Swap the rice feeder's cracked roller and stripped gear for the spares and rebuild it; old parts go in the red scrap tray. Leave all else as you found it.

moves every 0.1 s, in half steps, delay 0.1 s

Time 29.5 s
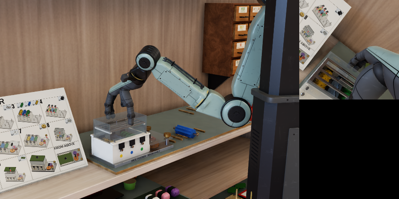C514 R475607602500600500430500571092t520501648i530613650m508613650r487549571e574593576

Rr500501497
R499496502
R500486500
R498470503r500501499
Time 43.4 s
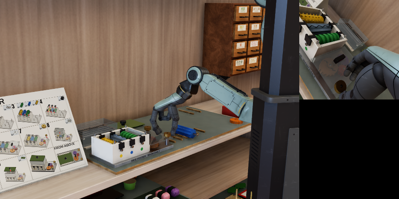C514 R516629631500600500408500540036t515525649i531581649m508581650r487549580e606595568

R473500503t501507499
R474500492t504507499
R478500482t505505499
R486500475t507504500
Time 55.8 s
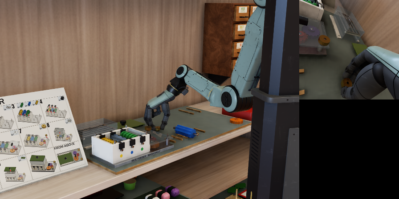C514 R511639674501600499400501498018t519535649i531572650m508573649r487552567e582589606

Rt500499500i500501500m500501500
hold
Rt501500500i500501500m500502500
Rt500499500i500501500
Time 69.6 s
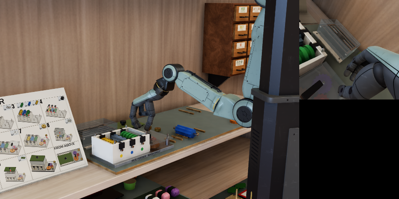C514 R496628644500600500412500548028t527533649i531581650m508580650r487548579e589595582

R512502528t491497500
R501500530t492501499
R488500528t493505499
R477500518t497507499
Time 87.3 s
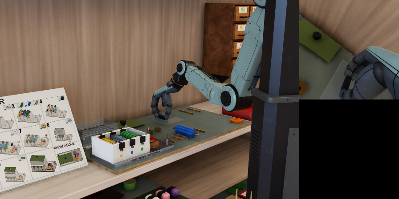C514 R517635699500600499430501571034t520530648i531582650m508583650r487552567e582589607

R498514499t500503500i500498500m500498500
Rt500499500i500501500m500501500
hold
Ri500501500m500501500
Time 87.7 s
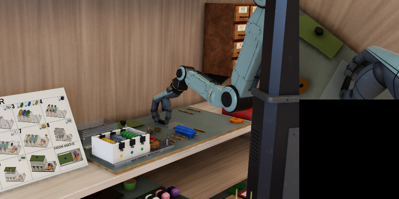C514 R516638699500600500430500571037t520528649i531583650m508584650r487552567e582589606

Rt500499500i500501500m500501500
Rt500497500i500503500m500503500
Rt500493500i500507500m500507500r500498503
Rt500493500i500508500m500507500r500497507
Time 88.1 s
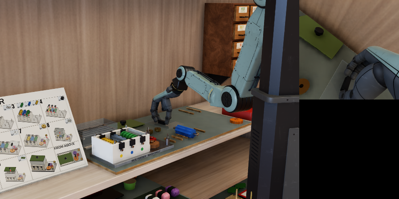C514 R516638699500600500430500571041t520526649i531586650m508586650r487552568e582589606

Rm500505500r500497508
Rr500499507
Rr500500505
hold
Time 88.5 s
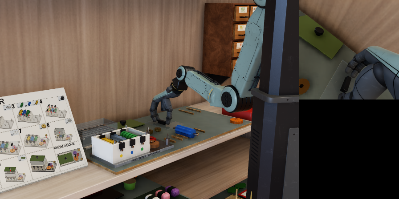C514 R516638699500600500430500571054t519520649i531593650m508592650r487549578e582589606

Rr500500502
hold
hold
R500492500
R501482498
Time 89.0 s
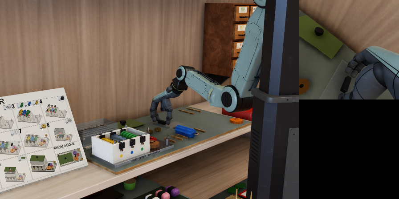C514 R516638699500600500430500571054t519520649i531593650m508592650r487549579e582589606

R500468500
R500460500
R500464500
R500478500
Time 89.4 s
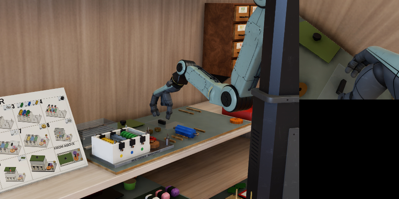C514 R516631699500600500430500571054t520520649i531593650m508592650r487549579e581589607

R500490500
hold
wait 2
Rt500497501i499505501m500495498
Rt500487502i496515502m499477485
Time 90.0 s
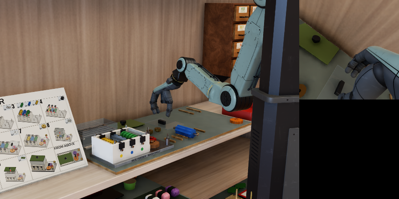C514 R516629699500600500430500571055t519519649i531594650m508591649r487549579e581589607

Rt500476500i492523500m499467466
Rt500473498i491524497m500469451
Rt500481497i493517496m502485459
Rm501495477
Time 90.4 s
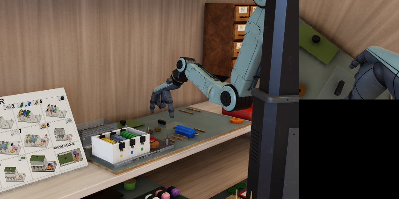C514 R516629699500600500430500571079t519490648i521622649m508553599r487549579e581589607

Rt500497499m500499491
hold
hold
hold
R500488497
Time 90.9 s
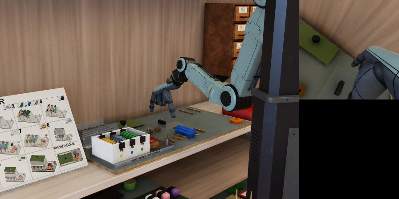C514 R516629699500600500430500571082t519487647i520625648m508552590r487549579e581589607

R497476490t500507501i500491502
R491472467t500510501i500488502
R484474440t500512501i500487501
R477480418502500501500t500511500i500489500
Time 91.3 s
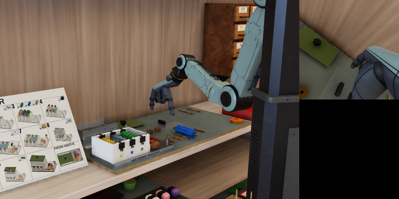C514 R515624694500600500430500571069t519495648i520615650m508552590r487549579e582590603

R471486402t500511500i500490500
R469490398t500510500i500490496
R471490399499500502500t500509496i500489490
R471492399500500503500t501510488i501490485
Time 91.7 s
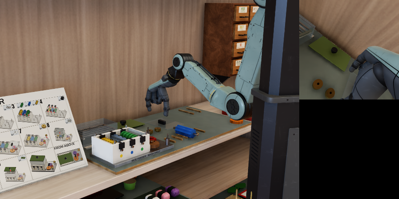C514 R510621676499600501430499571051t519507649i520602649m508552590r487549579e584593593

R471490399t502510484i502491485
R469490398500500500500i502492491
R469490398t501506491i502491496
R471490399499500502500t501506495i501497499
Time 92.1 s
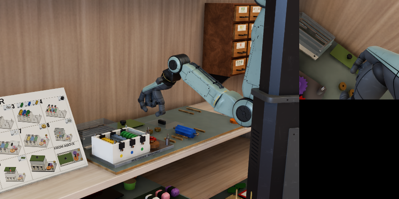C514 R502618650498600503430497571030t522521633i522587631m508552590r487549579e590595580

R471490399500500503500i500496500
R472492397i500498500
R471490399t500501500
R471490399499500502500t500504500
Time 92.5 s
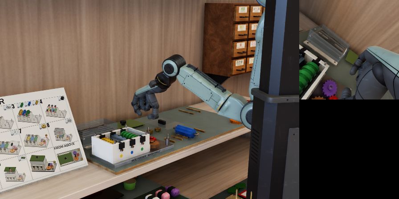C514 R496616627497600504431495572022t522526628i523582630m508552590r487549579e594596576

R471492399t500501500i500498500m500500499
R469490398499498502500t500503499i500496499m500500497r500500498
R468492402t500502500i500501500m500501500r500500501
R474508416499500502500t500502500i500499500m500500501r500499500
